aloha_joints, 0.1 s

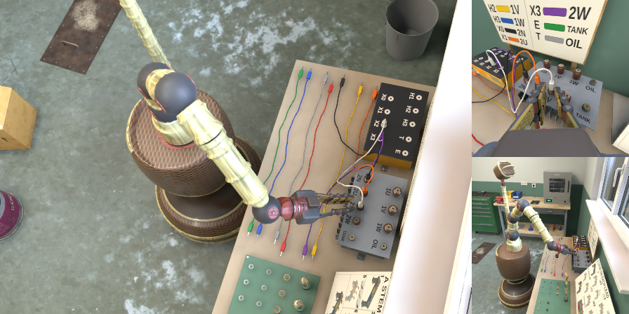R joints 46 13 24 99 82 49 -126, 630 -317 146, 80 24 -54, 30 -95 2, 19. Torso joints 34. Camera 609 -799 1788, -19 35 -92, 98 9 -17
[0.796, 0.226, 0.419, 1.725, 1.439, 0.849, -2.197, 0.14, 0.034]

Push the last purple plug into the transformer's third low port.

[0.811, 0.307, 0.297, 1.617, 1.035, 0.981, -1.976, 0.14, 0.034]
